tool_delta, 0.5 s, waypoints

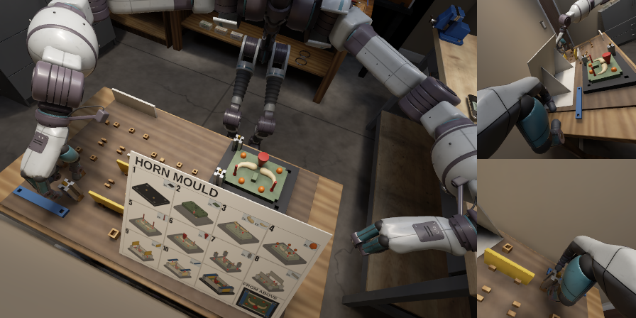R -370 602 291, -2 100 -6, -40 -6 -91, 23, tips 21 28 153, 23 88 155, 8 54 93. L 371 538 147, -13 99 0, 99 13 10, 8, tips 24 -38 133, 26 -79 135, 9 -54 93. Base. Camera 1494, 11 82 56, 99 -13 0

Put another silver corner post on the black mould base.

R500500500500500500490t500507500i501491500m500500499 L500500499500500499500t500501500i500500500m500500500 B500500500
